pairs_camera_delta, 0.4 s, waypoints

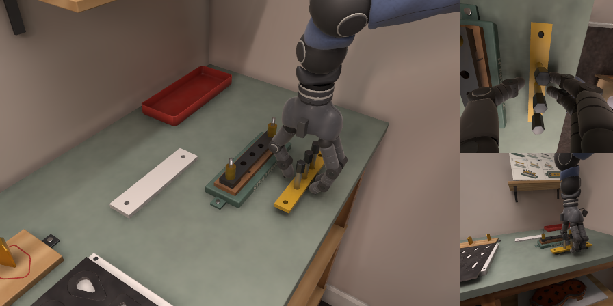R 148 44 777, 1 79 61, 84 33 -43, 42, tips 0 -33 177, 15 32 178, -15 32 178. Base. Camera 1403, 4 -78 -62

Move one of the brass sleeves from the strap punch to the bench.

position x=+1 y=-64 z=-46 grip=-1 thumb thumb_x=+0 thumb_y=+1 thumb_z=+0 index index_x=+0 index_y=-1 index_z=+0 middle middle_x=+0 middle_y=-1 middle_z=+0 | base forward=+0 left=+0 turn_left=+0.0
